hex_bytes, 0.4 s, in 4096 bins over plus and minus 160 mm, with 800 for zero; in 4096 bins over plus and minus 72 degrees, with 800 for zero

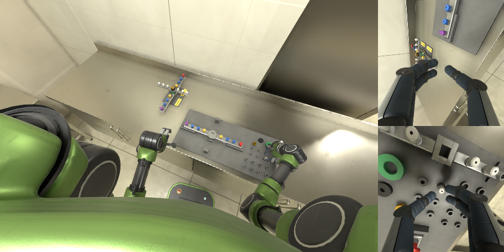R 510 882 250, 1 100 -8, 5 -8 -100, 18, tips 0 -18 145, 12 16 146, -12 16 146. L -125 729 340, 19 64 74, -16 77 -62, 13, tips 0 16 145, 12 -14 146, -12 -14 146. Base. Camera 941, 0 88 48, 100 0 0

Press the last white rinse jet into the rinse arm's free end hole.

8027F48BD80D800800ED48008337F78007D28018007D2801800800800800800800E4C800800800800800800800800800800800800
